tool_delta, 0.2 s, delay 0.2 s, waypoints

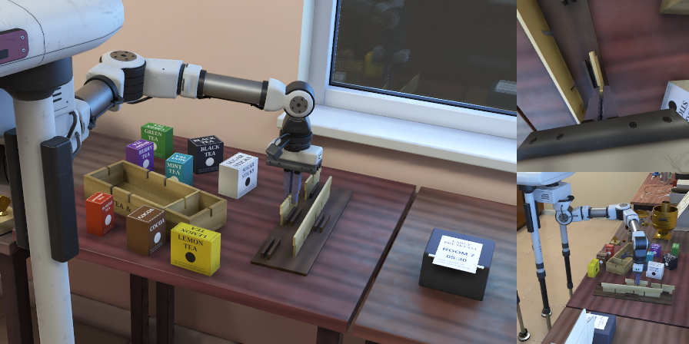R 109 700 1425, 0 100 -1, -93 0 36, 4. Base. Camera 750, 2 41 91, 100 -5 0

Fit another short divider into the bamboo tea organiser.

R500501481501501500496 B500500500
